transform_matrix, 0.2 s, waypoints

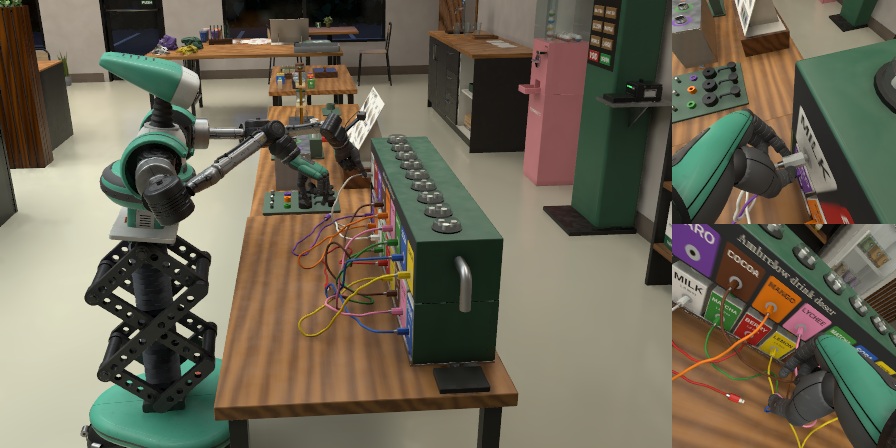R 477 -330 265, 3 0 -100, 98 -17 3, 13, tips 15 27 124, 15 67 126, 6 43 74, -10 40 66, -22 39 59. L 679 93 207, 49 -21 -84, -5 -98 21, 4, tips 14 -33 124, 16 -60 126, 6 -45 63, -10 -43 55, -22 -42 50. Base. Camera 310 -2095 875, 12 93 -36, 99 -13 -2
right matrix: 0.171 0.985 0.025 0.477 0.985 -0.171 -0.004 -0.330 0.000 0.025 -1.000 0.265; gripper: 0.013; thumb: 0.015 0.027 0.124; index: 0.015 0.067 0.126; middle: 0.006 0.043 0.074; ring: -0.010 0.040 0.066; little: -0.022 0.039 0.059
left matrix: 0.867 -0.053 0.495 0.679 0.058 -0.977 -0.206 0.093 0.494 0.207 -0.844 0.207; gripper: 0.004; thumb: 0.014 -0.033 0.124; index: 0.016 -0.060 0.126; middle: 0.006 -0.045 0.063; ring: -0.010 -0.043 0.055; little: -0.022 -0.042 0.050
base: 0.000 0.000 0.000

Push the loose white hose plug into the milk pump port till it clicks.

right matrix: 0.171 0.985 0.025 0.477 0.985 -0.171 -0.003 -0.331 0.001 0.025 -1.000 0.265; gripper: 0.014; little: -0.021 0.039 0.059
left matrix: 0.849 -0.002 0.529 0.679 0.107 -0.979 -0.176 0.092 0.518 0.206 -0.830 0.206; gripper: 0.005; index: 0.016 -0.061 0.126; ring: -0.011 -0.042 0.056; little: -0.021 -0.041 0.051
base: 0.000 0.000 0.001
